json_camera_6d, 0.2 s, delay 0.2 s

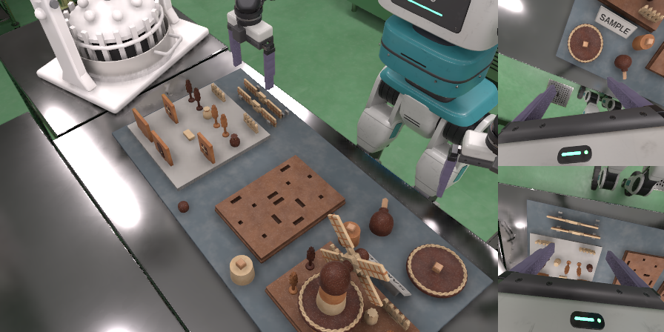R 11 -258 1280, 6 64 76, 63 57 -53, 128. L 474 67 972, 6 64 76, -93 -23 27, 128. Base. Camera 997, -6 -64 -77
{"right": {"position": [0.011, -0.258, 1.280], "rotation": [0.776, -0.512, 0.369, 0.628, 0.569, -0.531], "gripper": 0.128}, "left": {"position": [0.474, 0.067, 0.972], "rotation": [-0.354, 0.730, -0.584, -0.933, -0.232, 0.274], "gripper": 0.128}, "base": [0.000, 0.000, 0.000]}

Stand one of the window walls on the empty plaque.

{"right": {"position": [0.011, -0.256, 1.278], "rotation": [0.776, -0.513, 0.368, 0.628, 0.571, -0.529], "gripper": 0.128}, "left": {"position": [0.476, 0.068, 0.972], "rotation": [-0.354, 0.731, -0.584, -0.933, -0.232, 0.274], "gripper": 0.128}, "base": [0.024, 0.000, -0.012]}
